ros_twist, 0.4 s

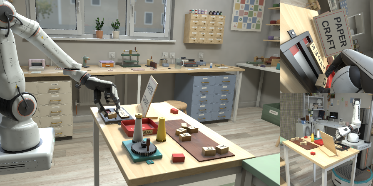R 460 81 52, 18 -57 -80, 98 10 16, 20, tips 21 38 176, 21 94 178, 9 64 89, -15 61 79, -31 59 72. Camera 283 -1052 435, 26 93 -24, 96 -26 3

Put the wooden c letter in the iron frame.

twist: {linear: {x: -0.006, y: 0.000, z: -0.014}, angular: {x: 0.00, y: 0.00, z: 0.00}}
gripper: {position: 0.005}
thumb: {thumb_x: 0.000, thumb_y: 0.000, thumb_z: 0.000}
index: {index_x: 0.000, index_y: 0.000, index_z: 0.000}
middle: {middle_x: 0.000, middle_y: 0.000, middle_z: 0.000}
ring: {ring_x: 0.000, ring_y: 0.000, ring_z: 0.000}
little: {little_x: 0.000, little_y: 0.000, little_z: 0.000}
